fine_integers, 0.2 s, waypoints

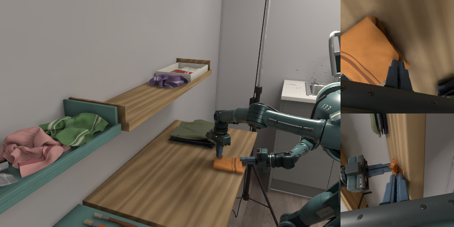R 425 -70 817, 98 6 -18, -17 -10 -98, 3. L 542 -50 830, 0 0 -100, 77 -64 0, 2. Base. Camera 249 1229 1509, 38 -86 -33, -91 -41 1
42484,-6997,81660,-14470,12357,-11372,256,54180,-4998,83046,28409,13321,-5,248,0,0,0

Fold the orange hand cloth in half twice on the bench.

42577,-7007,81591,-14415,12403,-11347,17,54285,-4997,82849,28269,13611,-10,531,26,-5,0
